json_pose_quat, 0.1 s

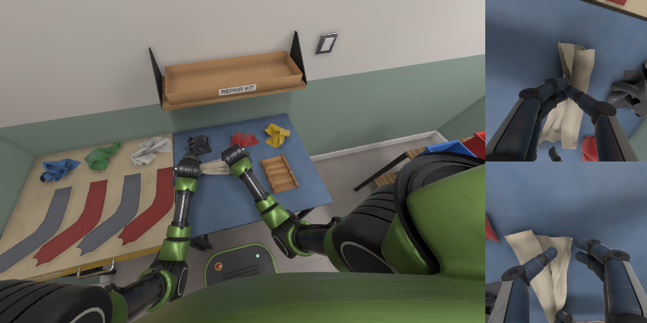R 538 -69 823, 0 0 -100, -100 0 0, 26, tips 0 -22 145, 12 21 147, -12 21 146. L 566 111 828, 20 0 -98, 98 5 20, 0, tips 0 6 146, 12 -5 148, -12 -4 148. Base. Camera 100 -16 1604, 51 -12 -85, -23 -97 0
{"right": {"position": [0.538, -0.069, 0.823], "rotation": [0.000, 0.708, -0.706, 0.000], "gripper": 0.026, "thumb": [0.000, -0.022, 0.145], "index": [0.012, 0.021, 0.147], "middle": [-0.012, 0.021, 0.146]}, "left": {"position": [0.566, 0.111, 0.828], "rotation": [0.074, 0.684, 0.722, 0.071], "gripper": 0.000, "thumb": [0.000, 0.006, 0.146], "index": [0.012, -0.005, 0.148], "middle": [-0.012, -0.004, 0.148]}, "base": [0.000, 0.000, 0.000]}

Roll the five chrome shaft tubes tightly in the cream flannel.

{"right": {"position": [0.538, -0.070, 0.818], "thumb": [0.000, -0.022, 0.146], "middle": [-0.012, 0.021, 0.147]}, "left": {"thumb": [0.000, -0.008, 0.139], "index": [0.012, 0.008, 0.142], "middle": [-0.012, 0.009, 0.142]}}
